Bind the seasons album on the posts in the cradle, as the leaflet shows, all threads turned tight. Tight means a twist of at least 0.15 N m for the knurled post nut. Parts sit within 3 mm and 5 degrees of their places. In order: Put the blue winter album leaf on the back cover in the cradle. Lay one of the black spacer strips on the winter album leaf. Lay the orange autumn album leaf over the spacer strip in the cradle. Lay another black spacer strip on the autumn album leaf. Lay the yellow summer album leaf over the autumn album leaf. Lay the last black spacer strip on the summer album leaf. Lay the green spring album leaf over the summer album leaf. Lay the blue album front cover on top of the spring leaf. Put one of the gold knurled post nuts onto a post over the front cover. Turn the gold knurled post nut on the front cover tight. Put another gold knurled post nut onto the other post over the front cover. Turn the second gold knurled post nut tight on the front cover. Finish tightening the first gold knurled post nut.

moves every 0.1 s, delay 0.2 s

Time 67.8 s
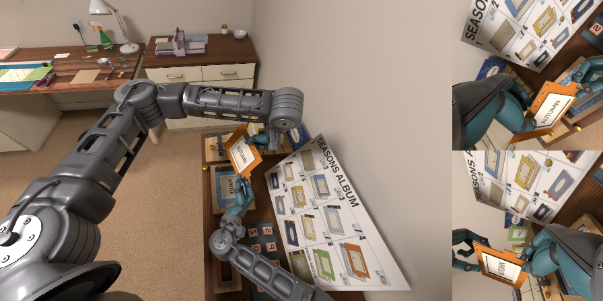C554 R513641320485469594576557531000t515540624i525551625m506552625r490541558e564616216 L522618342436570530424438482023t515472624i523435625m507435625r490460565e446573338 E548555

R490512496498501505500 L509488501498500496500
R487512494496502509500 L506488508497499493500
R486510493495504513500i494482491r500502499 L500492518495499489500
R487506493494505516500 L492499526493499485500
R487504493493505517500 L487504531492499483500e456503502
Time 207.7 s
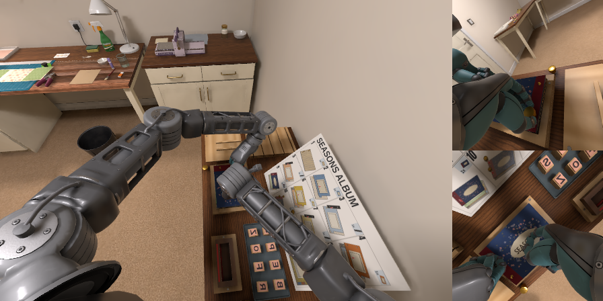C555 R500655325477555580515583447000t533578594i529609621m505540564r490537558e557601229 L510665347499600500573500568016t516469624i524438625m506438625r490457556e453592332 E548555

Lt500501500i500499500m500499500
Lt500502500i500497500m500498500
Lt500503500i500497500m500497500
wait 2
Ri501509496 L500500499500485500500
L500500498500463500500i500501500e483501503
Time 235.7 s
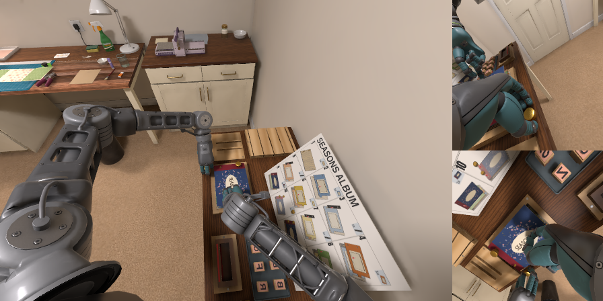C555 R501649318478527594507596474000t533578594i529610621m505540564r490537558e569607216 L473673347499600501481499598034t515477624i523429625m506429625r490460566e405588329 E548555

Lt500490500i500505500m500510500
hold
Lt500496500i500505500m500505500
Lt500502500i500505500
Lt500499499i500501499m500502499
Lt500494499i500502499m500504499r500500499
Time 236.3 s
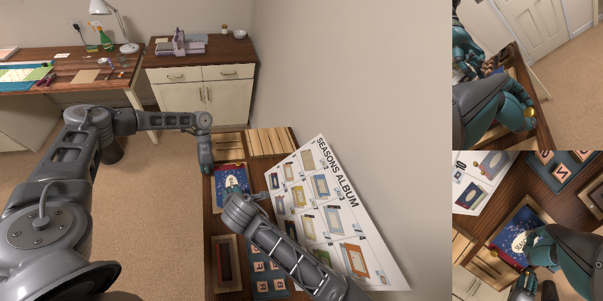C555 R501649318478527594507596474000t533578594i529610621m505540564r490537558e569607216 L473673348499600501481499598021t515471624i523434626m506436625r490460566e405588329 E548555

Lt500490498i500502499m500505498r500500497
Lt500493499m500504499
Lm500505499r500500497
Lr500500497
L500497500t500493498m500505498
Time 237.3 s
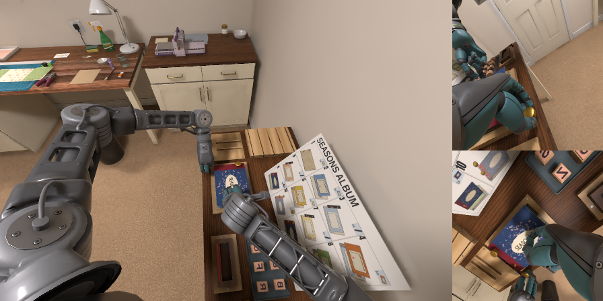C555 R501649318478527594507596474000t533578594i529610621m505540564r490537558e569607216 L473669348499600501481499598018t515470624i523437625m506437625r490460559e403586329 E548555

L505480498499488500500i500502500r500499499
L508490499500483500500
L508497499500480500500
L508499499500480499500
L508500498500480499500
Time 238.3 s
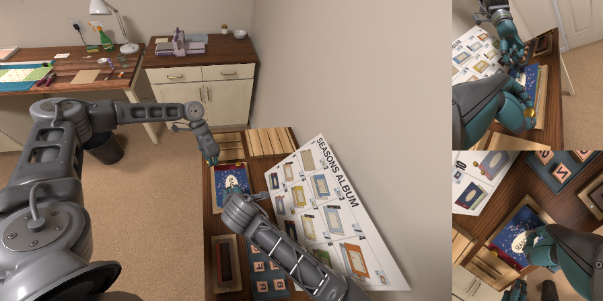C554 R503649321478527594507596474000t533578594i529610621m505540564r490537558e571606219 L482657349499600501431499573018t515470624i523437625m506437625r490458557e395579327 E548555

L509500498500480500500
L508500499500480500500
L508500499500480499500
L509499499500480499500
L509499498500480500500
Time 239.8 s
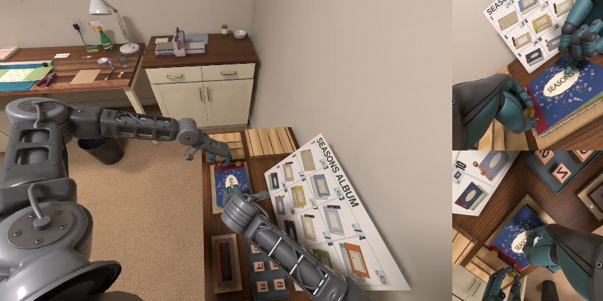C554 R503649321478527594507596474000t533578594i529610621m505540564r490537558e571606219 L493660347500600501401500490018t515470624i523437625m506437625r490458557e389576324 E548555

hold
L500500500
hold
hold
hold
L501500500
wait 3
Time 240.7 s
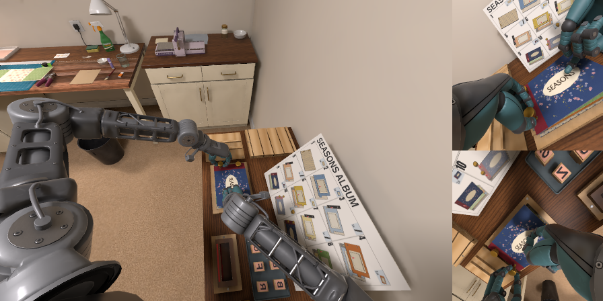C554 R503649321478527594507596474000t533578594i529610621m505540564r490537558e571606219 L493660347500600501401500489018t515470624i523437625m506437625r490458557e389576324 E548555

R500503500
R500505500
R500506500
R500505500
R500505500
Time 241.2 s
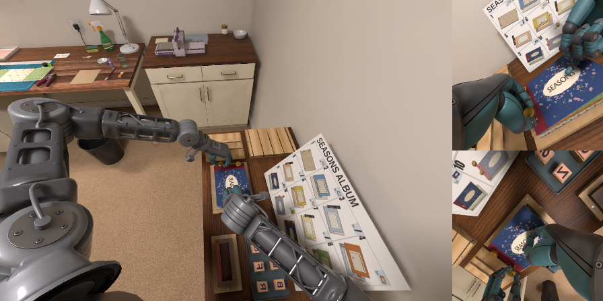C555 R501651318478527594507596474000t533578594i529610621m505540564r490537558e568608216 L491661345500600501401500490018t515470624i523437625m506437625r490458557e387577322 E548555

R500504500
hold
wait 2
R500502500 L499502499
R500504500 L498504499
R500505500 L498504499
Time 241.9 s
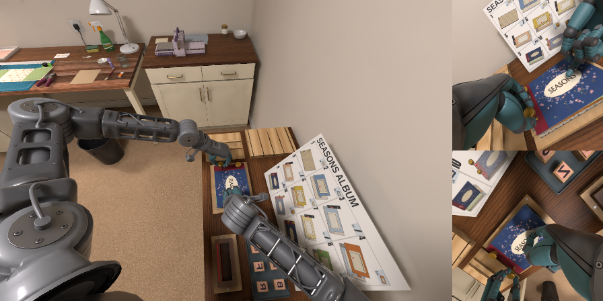C555 R501653318478527594507596474000t533578594i529610621m505540564r490537558e568609216 L491661345500600501401500490018t515470624i523437625m506437625r490458557e387577322 E548555

R500503500 L500504500
R500503500i500501500 L500504500
L500504500
L499503500
Ri500505499 L500503500
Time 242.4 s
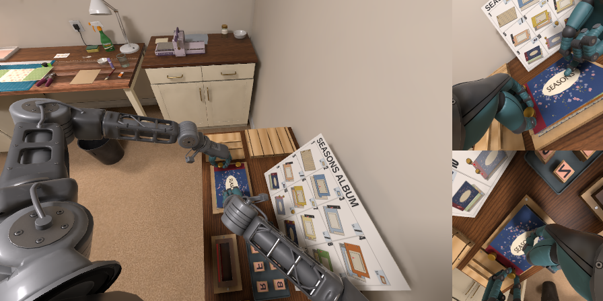C555 R501654318478527594507596474000t533578594i528606622m505540564r490537558e568609216 L491663344500600501401500490018t515470624i523437625m506437625r490458557e388578322 E548555

Ri500506498
Ri500507498
Lt501491498i500503499m499505498r500499499
Ri500508497 Lt501490498m499506498
Lt502489497
R500502500i500508497 L500500500500506500500t501491498m500505499
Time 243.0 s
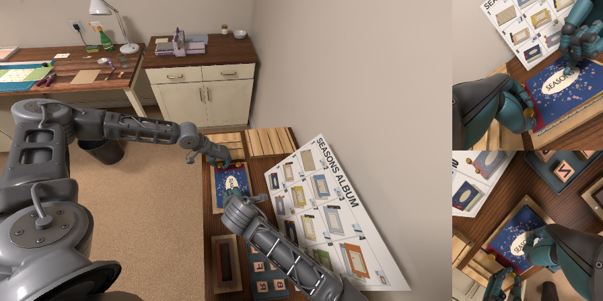C554 R503653321478527594507596474000t533578594i528606623m505540564r490537558e570608218 L492663347499600501401500489017t515470624i524438625m506438625r490457556e390577324 E548555

Ri501510496 L500500500500517500500t501492498i499501500m500504499
L500501500500526500500
Ri501511496 L500501500500529500500t500493498
Ri501511495 L500501500500535500500t499492498i500503499
Ri501512495 L500501500500544500500t499491498e526512513
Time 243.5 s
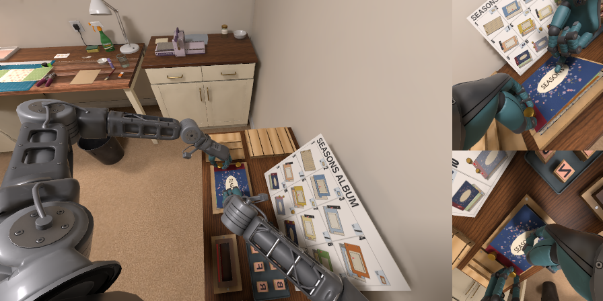C555 R501654318478527594507596474000t533578594i529607623m505540564r490537558e568609216 L490664345499600501402499519018t517470624i523437625m506438625r490457556e390580324 E548555

L500501500500552500500t499490498i500504499m500505498
Ri501512495 L500501500500557500500
Ri501512495 L500501500500559501500t499490497
Ri501513494 L500501500500560501500e551514514
L500501500501560501500
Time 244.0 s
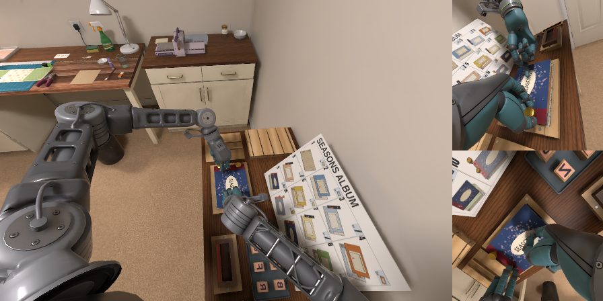C555 R501654319478526594507596475000t533578594i529608622m505540564r490537558e568609216 L490664345500600500453500588017t517470624i524437625m505438625r490457556e407588331 E548555

L500501501501561501500
Ri501513494 L500501500501560501500e541503505
Ri501514494 L500501500501560501500
L500501501501551501500t498490497
L500501501501530501500
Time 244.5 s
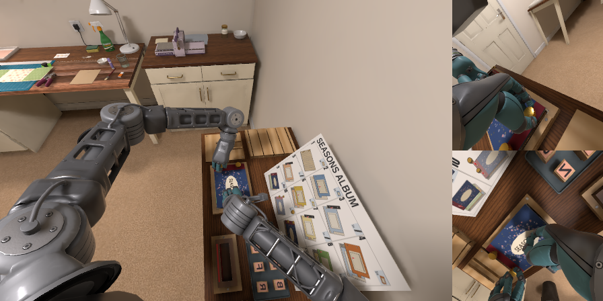C555 R501653319478526594507596475000t533578594i528609622m505540564r490537558e568609216 L490664345500600500552500585017t517469624i524437625m505438625r490457556e428590334 E548555

Ri501514493 L500501501501511501500
Lt498492498i499503499m501505498
L500501500t498494499
Ri501515493 Lt499495499i499502499m500505499
Lt500498500i500501500m500502500
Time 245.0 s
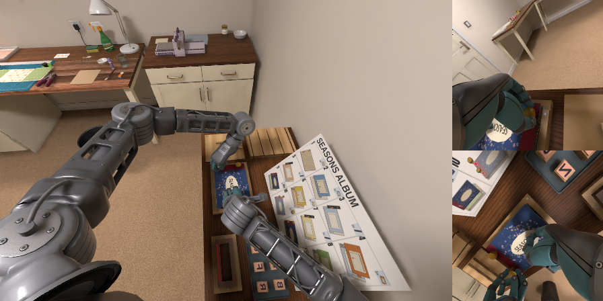C555 R501654319478526594507596475000t533578594i529609622m505540564r490537558e568609216 L491664345499600500573500568017t515469624i524437625m506437625r490457556e432591334 E548555

Ri501515493 Lt501500500i500499500m499500500
Lt501502499i500497500m500497499
Lt500503500i500497500
Ri501515492 Lt500502500m500498500
L499500499500499500500t500501500
Ri502515492 L500500499500481500500
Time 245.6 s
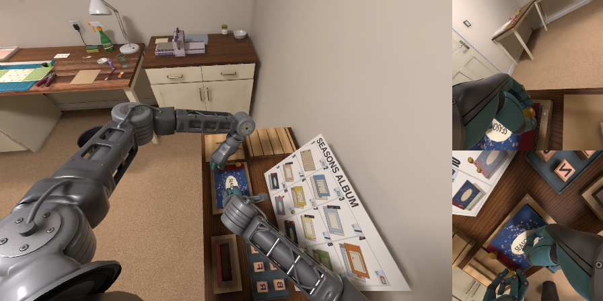C555 R501653319478526594507597475000t533578594i529609622m505540564r490537558e568609216 L491664345499600501573500568023t515472624i524434625m506434625r490457556e432591334 E548555

Ri502514493 L500500499500459499500m500499500r500501502e483499500
Ri502515493 L499501500500444500500t500501500r500502506
L499500500500441500500r500503506
L499500499500440499500m501500500r500502506
L499499498500440499500e452489492
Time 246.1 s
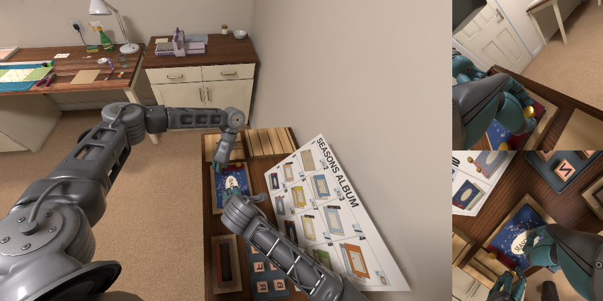C555 R501653319478526594507597475000t533578594i529610621m505540564r490537558e568609216 L491664345499600501515499599025t515473624i524434625m506433625r490459561e422590334 E548555

L499499498499440499500i500499500r500500502
Ri501513494 L500500498499440499500r500500502
L499500498500442499500
Ri501513495 L499500498500444499500m500502500r500500502
L500500499500451499500t500497501i500504501m500505500
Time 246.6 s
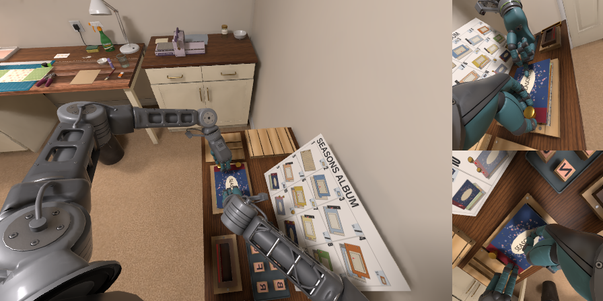C555 R501653319478526594507597475000t533578594i529610621m505540564r490537558e568609216 L490664345499600501423499563025t515473624i524433625m506433625r490460565e399584328 E548555

Ri501514494 L500500498500461499500i500504501m500505500
Ri500512494 L500500498500468499500t500496500i500505500
Ri500510495 L500500498500471499500m500502499
Ri501515491 L500500498500485500500t501493498i499503498m500504498r500500498
L500500499500507500500t502490497i499504498m500505498r500500497
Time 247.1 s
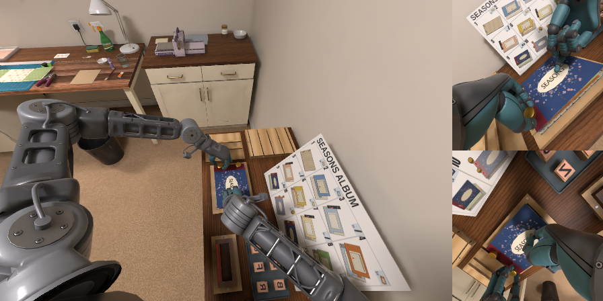C555 R501653319478526594508596475000t533578594i528608623m505540564r490537558e568609216 L490664345499600501400499500019t515471625i524437626m507437626r490460566e388578323 E548555

Ri501517490 L500500500500523500500
Ri502517490 L500500500500529500500t501490497i500505499m499506498r500500497
Ri502517489 L500500499500536500500r500500497
Ri502517489 L500500499499545500500e526511513
Ri501516489 L500500500499553500500m500506498r500500497
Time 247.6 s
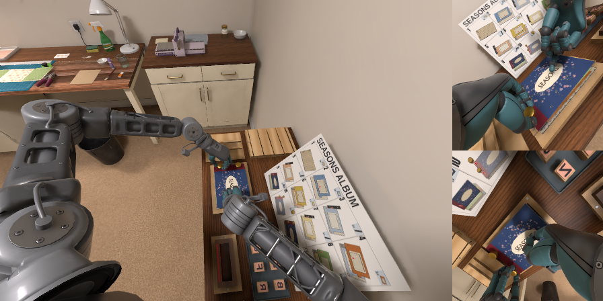C555 R501653319478526594507597475000t533578594i529609623m505540564r490537558e568609216 L490664345499600501406499533017t516469624i524437625m506438625r490460562e392581325 E548555

Ri501516488 L501500500500557500500t499490498i499506499
Ri501515490 L500500500500559500500r500499497
Ri502515491 L500500500501560501500e549512513
Ri501513493 L500501501501560501500
Ri501513494 L500501501501560501500t499492497i499504498m500504498r500499498
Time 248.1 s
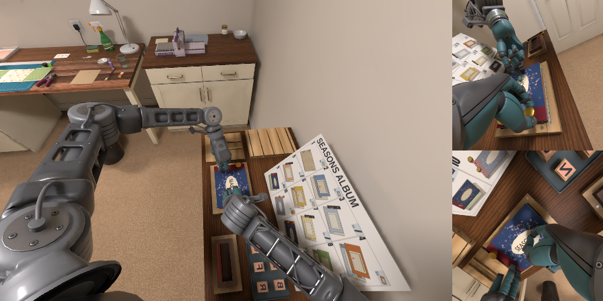C554 R503653321478526594507597475000t533578594i529610619m505540564r490537558e570608218 L492663347500600500474500597017t516469624i524437626m506438625r490459558e415588334 E548555

L500501501501560501500t499496499i499502499m500503499r500499499e541503505
L500501501501560501500t500499500i500501500m500501500r500500501
Ri501512495 L500501501501539501500t500502500i500498500m500498500
Ri501512496 L499501501501495501500t500504500i500497500m500497500r500501501
L498501501501458500500t500505500i500497500m500496500
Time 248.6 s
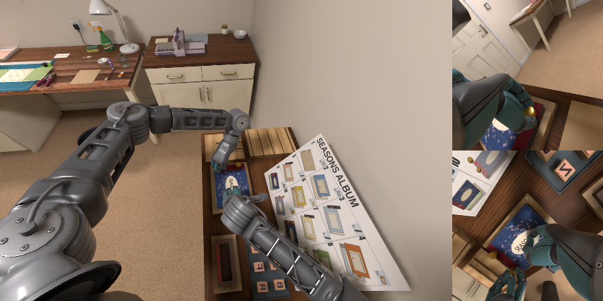C555 R501653319478526594507597475000t533578594i529610618m505540564r490537558e568609216 L491664345500600500564500577019t516470625i524435626m506437626r490459558e431590334 E548555

L498501501500442500500i500498500m500497500e466497497
Ri501512496 L499500499500440500500t500502500
Ri501515494 L499500499500440500500i500499500r500500503
Ri501513494 L499500498500440499500t499500500r500501505
Ri501512495 L499500499500439499500r500501506
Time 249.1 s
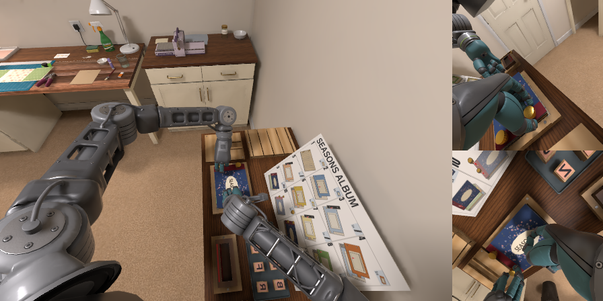C555 R501654318478527594508596475000t533578594i529610621m505540564r490537558e568609216 L491664345499600501482499598027t516474624i524432626m506433626r490459558e415589333 E548555

L499500499500440499500t499499500i500501500r500500505
Ri501511495 L499500498500443499500
Ri501513494 L500500498500447499500t500495500i499506500m501506500r500500502
L500500498500456499500t500495500
L500500499500465499500t500499500i500502500m500501500
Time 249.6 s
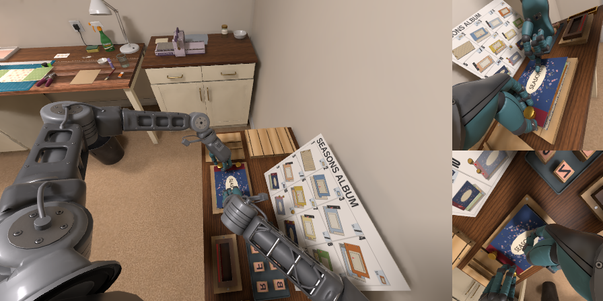C555 R501654318478527594508596474000t533578594i529609621m505540564r490537558e568609216 L490665345499600501408498538025t515473624i524434626m506433626r490460565e394582325 E548555

L500499499500470499500t500495499i500503499m500502499
L500499499500477499500t501490497i499505498m500504497r500500497
L500500499500498500500t502489497i499506498m500505498
L500500500500518500500r500500497
L500500500500528500500t502494499i500504499m500503499r500500497
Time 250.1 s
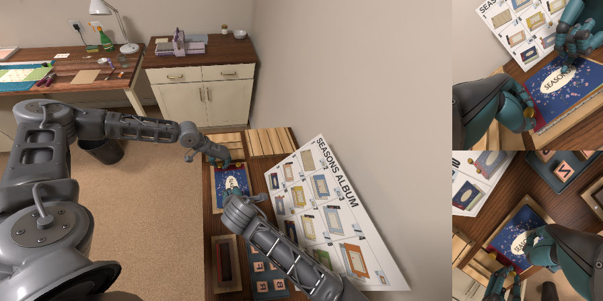C555 R501654318478527594508596474000t533578594i529609621m505540564r490537558e568609216 L490665345499600501400499497017t514469624i524437625m507437625r490460564e388579323 E548555

Ri502514494 L500500499500532500500e515505509
L500500500499541500500i499504499r500500497
L500500500500550500500t500493498r500499497
Ri502515493 L500500500500556500500
L500500500500559500500t500492498i499505499r500499498
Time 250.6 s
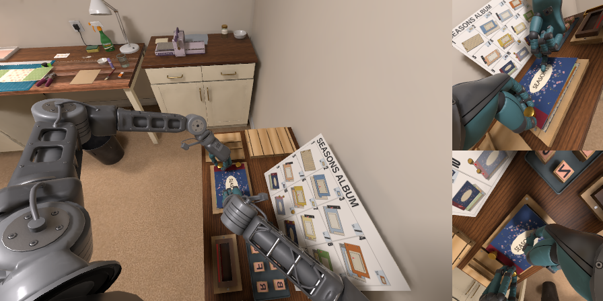C555 R501653318478527594508596474000t533578594i529609622m505540564r490537558e568609216 L490664345500600500418499558018t516470624i524437625m506437625r490460559e397583327 E548555

L500501500500560501500t500491497i499506498m500504498r500499498
L500501500500560501500t500490497e549510511
Ri501515492 L500501501501560501500r500499499
L500500501501560501500t500492498i499504499m500502499
L500501501501560501500t500498500i500502500m500501500
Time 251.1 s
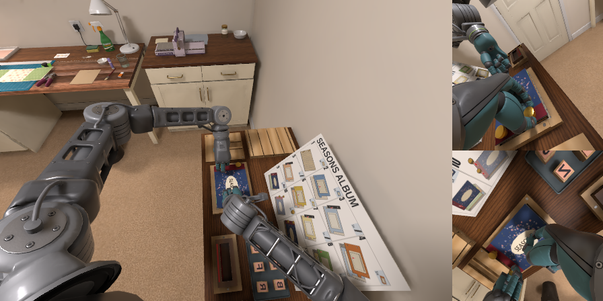C555 R501653319478527594508596474000t533578594i529610623m505540564r490537558e568609216 L491664345500600500508500600017t516469624i524437625m506437625r490458557e420590334 E548555

Ri502515491 L500501501501552501500t500501500i500499500m500499500r500501501e527499502
L500500501501514501500t500504500i500497500m500497500
Ri502516491 L499501501501471500500
Ri502516490 L498501501500445500500t500502500
Ri502516490 L498501499500440500500e461496496
